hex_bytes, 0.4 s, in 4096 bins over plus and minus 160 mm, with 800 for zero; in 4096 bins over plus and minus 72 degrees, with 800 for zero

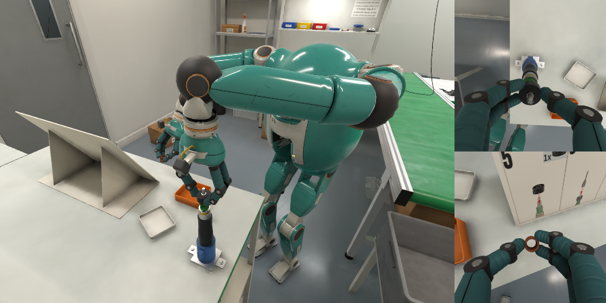R -230 463 694, -42 84 -35, -74 -9 66, 12, tips 0 -15 145, 12 14 146, -12 14 146. L -43 322 343, -1 100 -1, -91 0 40, 21, tips 0 21 145, 12 -15 146, -12 -19 146. Base. Camera 551, 1 53 85, 100 -2 0

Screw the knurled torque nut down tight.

800800800800800800FFF8008008008008008008008008008048008037FD800D1CF3A800800800800800800800800800800800800
